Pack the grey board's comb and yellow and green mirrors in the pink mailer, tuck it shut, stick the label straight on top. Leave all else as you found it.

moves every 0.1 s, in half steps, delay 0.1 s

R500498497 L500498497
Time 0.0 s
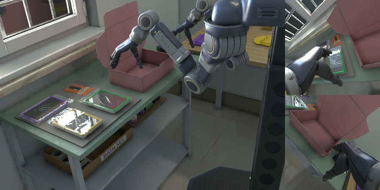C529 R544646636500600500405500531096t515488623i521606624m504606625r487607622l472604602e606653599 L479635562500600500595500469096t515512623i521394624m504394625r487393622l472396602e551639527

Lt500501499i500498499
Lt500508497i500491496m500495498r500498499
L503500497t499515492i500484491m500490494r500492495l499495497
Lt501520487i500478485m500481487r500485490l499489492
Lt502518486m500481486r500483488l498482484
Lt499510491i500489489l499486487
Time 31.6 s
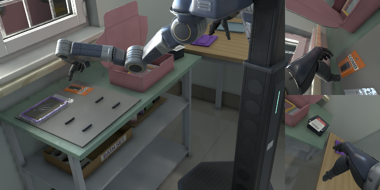C529 R598646662500600500431500573096t515488623i521606624m504606625r487607622l472604602e635653600 L409657594463590524455506411072t515496624i521409625m504409625r488409621l472407608e485621552

L490502509
hold
L504498502502500501500
hold
L503500499
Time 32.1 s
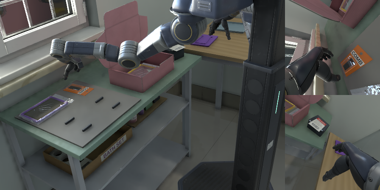C529 R598646662500600500431500573096t515488623i521606624m504606625r487607622l472604602e635653600 L406657596462589526452505412072t515496624i521409625m504409625r488409621l472407608e484619551

L501508498
L501518498
L502534496500498500500
L500546496
L502544496
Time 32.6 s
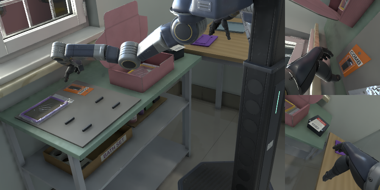C529 R598646662500600500431500573096t515488623i521606624m504606625r487607622l472604602e635653600 L406663596462589525453505412072t515496624i521409625m504409625r488409621l472407608e484620550

L502536496
L501530498
L503528499
L503524499
L503518499
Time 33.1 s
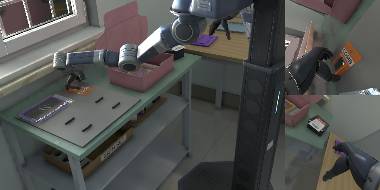C529 R598646662500600500431500573096t515488623i521606624m504606625r487607622l472604602e635653600 L406673596462589525453505412072t515496624i521409625m504409625r488409621l472407608e484622548

L503508499
hold
L501498498
Lt500496500i500504500m500504500r500505500l500504501
Lt500488500i500512500m500512500r500512500l500512501
Lt500488500i500512500m500512500r500512500l500512501
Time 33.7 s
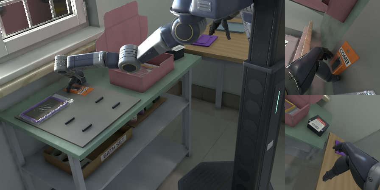C529 R598646662500600500431500573096t515488623i521606624m504606625r487607622l472604602e635653600 L406675596462589525453505412068t515495624i521411625m504411625r488412621l472410609e483622547

Lt500489500i500512500m500512500r500512500l500512500
Lt500490500r500505500l500504500
Lt500498500i500502500m500499500r500504500l500503500
Lt501494499i500502500m500498500
Lm500499500
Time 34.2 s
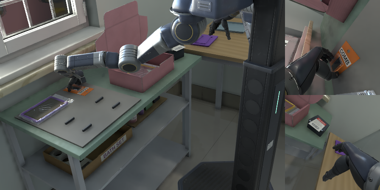C529 R598646662500600500431500573096t515488623i521606624m504606625r487607622l472604602e635653600 L406675596462589525453505412048t515485624i521421626m504422625r488425622l472423609e483622547

Lt501492499i500505499m500503500r500503500l500503500
Li500506499r500503500
L503498499m500504500r500503500l500503500
Lt500494500r500502500l500502500
hold
Lt500493499r500501500l500501500
Li500505500r500501500
L501498498
L501496498
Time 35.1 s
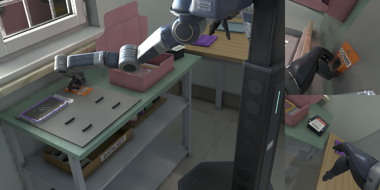C529 R598646662500600500431500573096t515488623i521606624m504606625r487607622l472604602e635653600 L406674596462589525453505412043t515482624i521423625m504424625r488430621l472428609e483622547

L501494498
L503492499
L503486499
L503478499
L503470499
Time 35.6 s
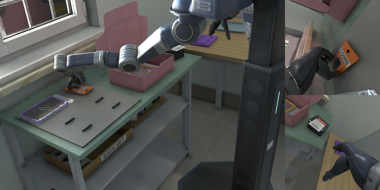C529 R598646662500600500431500573096t515488623i521606624m504606625r487607622l472604602e635653600 L406672595462589525453505412042t514482624i521423626m504425625r488430621l472428609e484622548

L503462499
L503460499
L501462498
L501470498
L503476499t502494500i499506499
